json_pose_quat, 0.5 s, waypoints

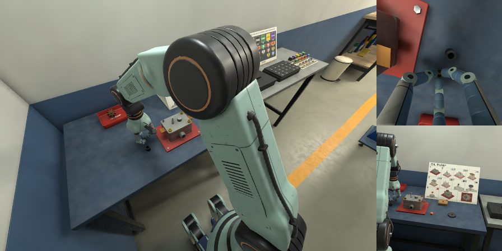R 470 133 33, 0 1 -100, 18 98 1, 9, tips 0 -12 146, 11 6 146, -10 6 146. Camera 47 168 554, 55 -36 -76, -55 -84 0
{"arm": {"position": [0.470, 0.133, 0.033], "rotation": [0.000, 0.088, 0.996, 0.004], "gripper": 0.009, "thumb": [0.000, -0.012, 0.146], "index": [0.011, 0.006, 0.146], "middle": [-0.010, 0.006, 0.146]}}

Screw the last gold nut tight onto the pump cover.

{"arm": {"position": [0.472, 0.086, 0.108], "rotation": [-0.014, -0.216, 0.976, -0.003], "gripper": 0.000, "thumb": [0.000, -0.006, 0.143], "index": [0.003, 0.002, 0.141], "middle": [-0.002, 0.002, 0.141]}}
